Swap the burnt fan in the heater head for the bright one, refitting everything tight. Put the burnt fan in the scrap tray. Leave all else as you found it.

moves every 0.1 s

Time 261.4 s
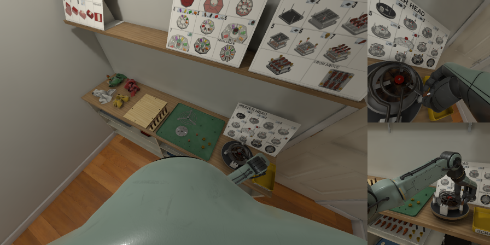C556 R613709306500600500589500545011t519540649i531571650m509569650r487548580e513669249

Rt500499500i500496500m500499499
Ri500496500
Ri500496500
Ri500495500
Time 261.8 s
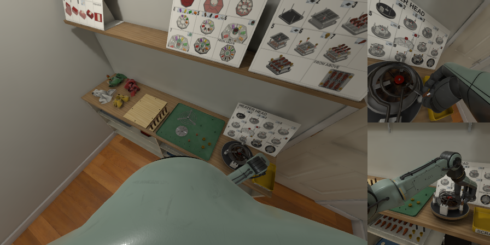C556 R613709306500600500589500545010t519539649i531567650m509568649r487548580e513669249

Rt500504499i499500500m499499500
R500499500t501509498i499499499m499497499r500501498
R500492500t501508498m500498499r500500496
R500482500i499497499m500497499
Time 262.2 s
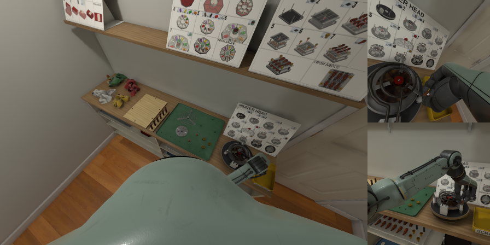C556 R613706306500600500589500545007t520541648i531567650m508568649r487549577e514669249

R498470501t501507498i499496498r500500496
R492465505i499495498m500496498r500500497
R477474515500498500500t500508498r500500497
R462488524499496500500t500509497m500495498r500501497
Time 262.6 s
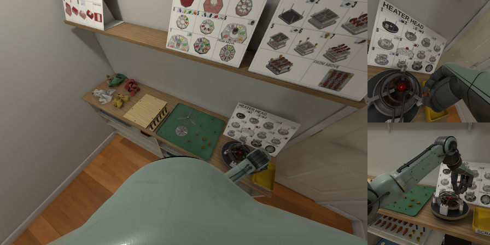C556 R606695310501600500589499546007t520542648i530567650m508568649r487548573e513669250

R453496529499496501500t501511497i499494498r500501497
R451499531500496501500r500501497
R451500531500495501500r500501497
R451501530500495501500
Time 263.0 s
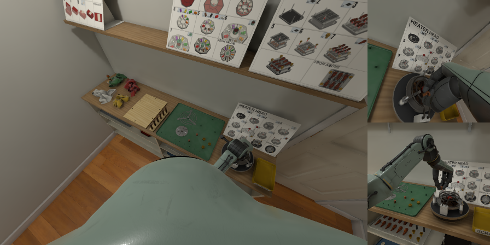C556 R585694324501600499585500552006t520542648i531567650m508568649r487550569e506669248

R452503530501496501500r500501498
R452506530501496501500
R453512529500495501500
R455519529500495501500
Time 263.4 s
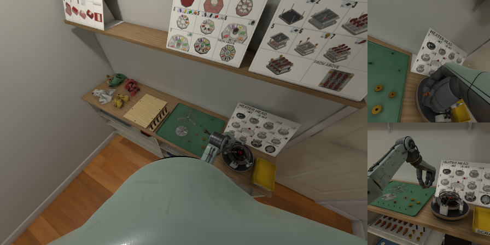C556 R564698336501600499582500557006t520542648i531567650m508568649r487551567e503670245

R457526528501496501500
R459530526501496501500
R461533524501496501500
R461534524501496501500
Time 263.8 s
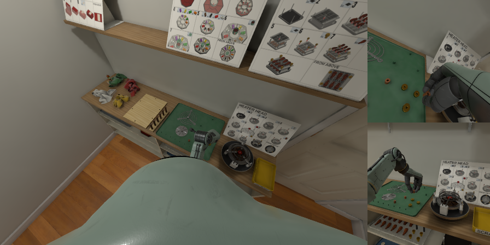C556 R546711348500600500579500562006t520542648i531567650m508568649r487551567e502670244

R461534525500496500500
R462533525500496500500
R469533520501497501500
R478533514501498501500t500510497m499494497r500501500
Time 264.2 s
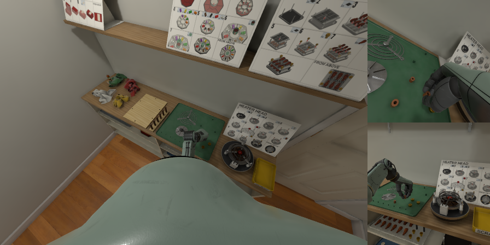C556 R531726357501600499576500566006t520542648i531567650m508568649r487551567e502669248

R488526507
R496519502
R500514500
R501510500t500506499i499496499m500497499
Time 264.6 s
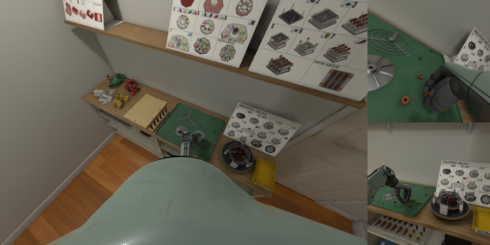C556 R529734358500600500575500566006t519542648i531567650m508567649r487552567e502669250

R500505500
Rt500507498
hold
hold
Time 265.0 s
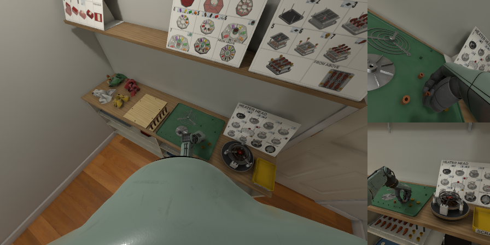C556 R529735358500600500575500566007t519542648i531567650m508568649r487552567e502669250

Rt500503499i500498499m500498499
Rt500500501i500499500m500499500
Rt500499500i500501500m500501500
hold
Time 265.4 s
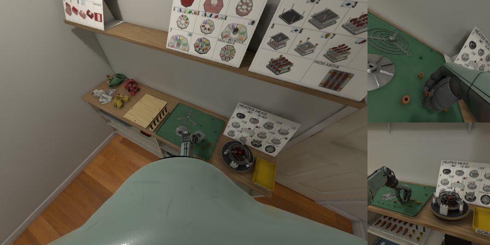C556 R529735358500600500575500566009t519540649i531567650m508568650r487552567e502669250

Rt500499500i500502500m500502500
R500499500t500499500
R500491500t500495500i500506500m500506500r500500501
R501481500499499498500t500493500i500510500m500509500r500498505
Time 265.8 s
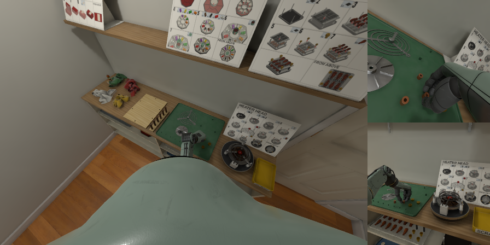C556 R529732358501600500575500566016t519537649i531572650m508573649r487552568e502669249

R507471497498497497500t501491500i500512500m500511500r500497508
R516464493498494497500t501495500r500497508
R528463488499489498500r500499506
R537466483499485498500r500500504
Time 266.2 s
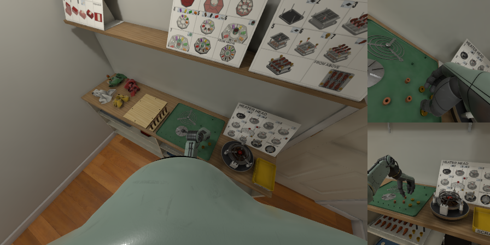C556 R538717354505600498566498575032t520531649i531582650m508582650r487548577e502670246

R542468481499483497500r500500503
R542469481499483497500
R542469482499484497500
R542470482499484497500
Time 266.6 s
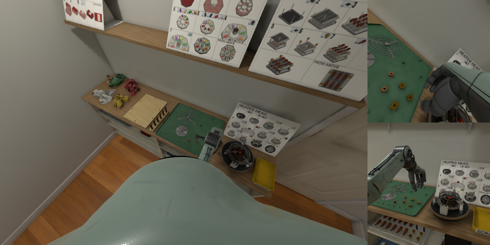C556 R557703346509600499545497589032t520530649i531582650m508582650r487548580e502670244

R543475481499483497500
R543483480499483497500
R543489480500483497500
R544496480500482498500
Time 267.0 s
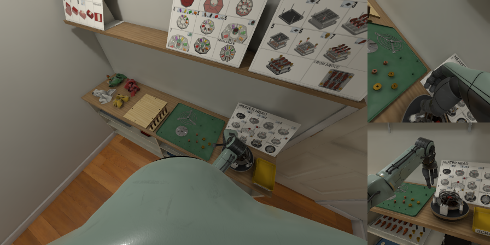C556 R576696338513599503519495598032t520531649i531582650m508582650r487548580e508669249

R546502480499482499500
R545504480499483500500
R541504482499484500500
R531503486499488500500
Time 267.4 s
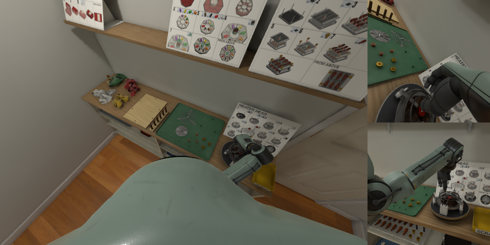C556 R594698330512599505494495600032t520531649i531582650m508582650r487548580e521667255

R519501491500493500500
R508500496500496499500
R502500499
hold
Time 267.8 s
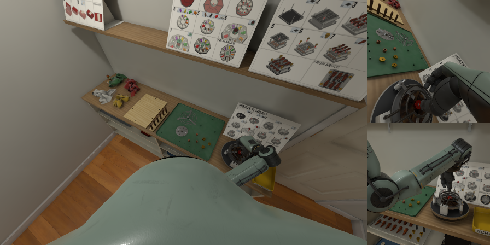C556 R598698328512599506489495599032t520531649i531582650m508582650r487548580e527665256

hold
hold
Rt500498500i500504500m500501500
Rt499481502i500524499m500513501r500500507
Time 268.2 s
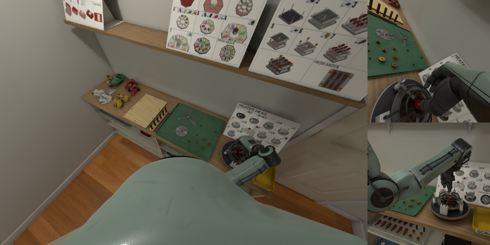C556 R598698328512599506489495599035t519529649i531584650m508583650r487548580e527665256

Rt496456497i499547492m500537497r498511532
Rt498440485i497561480m498560485r496555554
Rt499449480i496544481m497553481r495597537
Rt502467479i497527483m498537480r499594507
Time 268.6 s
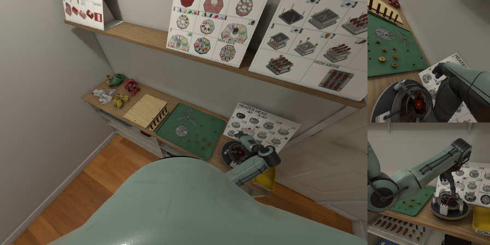C556 R598698328512599506489495599115t517465635i528648632m506645635r482621636e527665256

Rt502486488m499516489r501556487
Rt502494494i500505496
Rr501505497
Rt500503501i500497503m500497503r500497503
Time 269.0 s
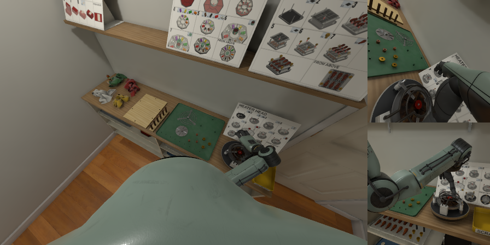C556 R598698328512599506489495599115t519456626i527655626m505655627r484656623e527665256

Rt500507506i500493507m500493507r500493507
R500503500t500510509i500490509m500490509r500490509
R500509500t500512509i500489509m500489509r500489509
R499514499t500511508i500489509m500489509r500489509
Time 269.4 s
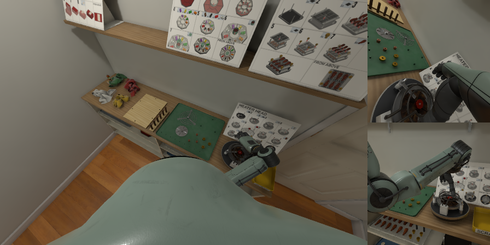C556 R598701328512599506489495599115t519468636i527643637m505643638r484643634e526666256

R499516500t500509506i500490508m500495504r500494505
R500518500i500496504m500495504r500496503
R500517500500500500500t500503502i500497502m500496502r500497502
R500516500t500499500i500498501m500499500
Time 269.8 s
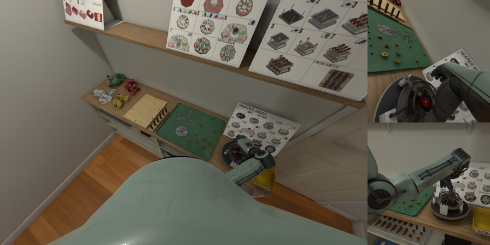C556 R598708328511599506489496599115t519476641i527637642m505637643r484637639e525666255

R500512500t500495497i500495502m500498500
R500510500i500499500m500499501
R500508500t500501500
R500507500t500505502m500502499
